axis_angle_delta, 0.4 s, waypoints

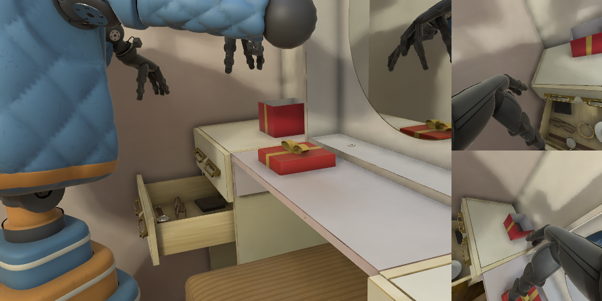R 464 -268 956, 0 0 -100, 100 0 0, 96, tips 17 -13 122, 29 106 123, 6 107 125, -13 40 67. L 494 110 879, 2 -8 -100, -99 -12 -1, 96, tips 17 13 122, 29 -106 123, 6 -107 125, -18 -107 121. Camera -386 -868 1011, 76 60 -25, 60 -79 -7

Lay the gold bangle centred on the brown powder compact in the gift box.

right position: -0.1 1.3 -1.7; rotation: 0.03 0.09 -1.00 1.5; gripper: 9.3; thumb: 0.0 0.7 0.2; index: -0.1 -0.7 0.1; middle: 0.0 -0.7 0.0; ring: 0.0 0.0 0.0
left position: 0.0 0.0 -0.2; rotation: 0.37 0.88 0.31 0.1
